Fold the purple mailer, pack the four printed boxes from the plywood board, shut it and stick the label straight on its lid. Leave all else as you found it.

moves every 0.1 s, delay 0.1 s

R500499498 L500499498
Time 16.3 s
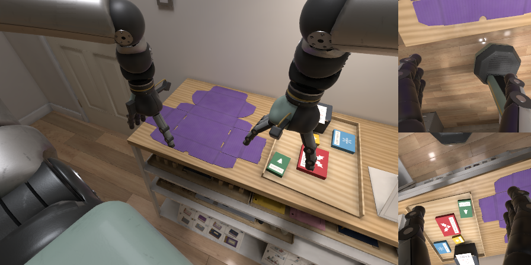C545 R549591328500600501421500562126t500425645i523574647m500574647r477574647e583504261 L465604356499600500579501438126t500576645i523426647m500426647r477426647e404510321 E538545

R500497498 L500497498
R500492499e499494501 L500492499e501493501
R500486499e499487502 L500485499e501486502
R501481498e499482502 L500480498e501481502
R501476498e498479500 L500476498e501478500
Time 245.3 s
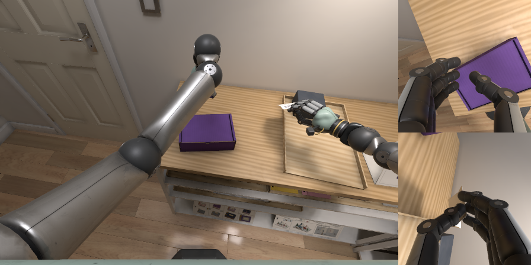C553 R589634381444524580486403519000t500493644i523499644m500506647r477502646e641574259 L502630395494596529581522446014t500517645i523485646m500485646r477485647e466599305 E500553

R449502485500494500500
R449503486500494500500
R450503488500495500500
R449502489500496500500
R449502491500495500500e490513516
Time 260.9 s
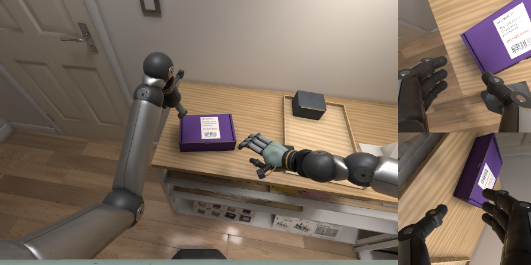C553 R545645339449564557457423548055t500463645i523536646m500535647r477536646e642572258 L475632374500596527583515446055t500537645i523465646m500465646r477464647e455623284 E500553

hold
hold
hold
hold
hold
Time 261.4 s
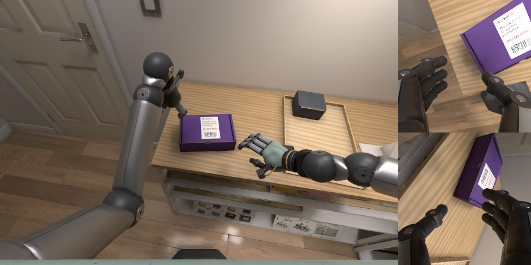C553 R545645339448564557457423548055t500463645i523536646m500535647r477536646e642572258 L475632374500596527583515446055t500537645i523465646m500465646r477464647e455623284 E500553

done
